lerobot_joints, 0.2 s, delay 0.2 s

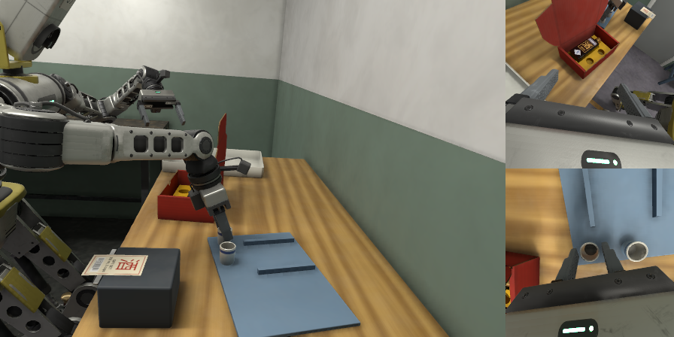R joints 94 53 -102 94 -99 64 34, 546 -266 44, 34 6 -94, 17 -99 0, 44. L joints 32 65 -8 125 -75 75 -19, 391 191 203, 32 -72 -62, -91 -41 0, 110. Torso joints 318. Base. Camera 457 -990 411, 19 94 -29, 98 -17 7
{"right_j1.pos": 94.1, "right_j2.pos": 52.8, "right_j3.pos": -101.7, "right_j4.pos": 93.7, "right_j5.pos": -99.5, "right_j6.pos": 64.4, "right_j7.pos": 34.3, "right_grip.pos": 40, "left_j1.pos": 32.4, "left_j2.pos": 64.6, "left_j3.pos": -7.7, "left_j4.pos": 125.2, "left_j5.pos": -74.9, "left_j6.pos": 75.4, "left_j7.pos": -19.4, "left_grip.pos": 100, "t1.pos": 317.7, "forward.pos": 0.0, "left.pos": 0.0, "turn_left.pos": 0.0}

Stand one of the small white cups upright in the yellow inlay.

{"right_j1.pos": 95.7, "right_j2.pos": 53.2, "right_j3.pos": -100.7, "right_j4.pos": 94.3, "right_j5.pos": -98.4, "right_j6.pos": 66.5, "right_j7.pos": 34.0, "right_grip.pos": 19, "left_j1.pos": 32.2, "left_j2.pos": 64.7, "left_j3.pos": -7.6, "left_j4.pos": 125.2, "left_j5.pos": -74.9, "left_j6.pos": 75.3, "left_j7.pos": -19.5, "left_grip.pos": 100, "t1.pos": 317.8, "forward.pos": 0.1, "left.pos": 0.0, "turn_left.pos": 0.0}
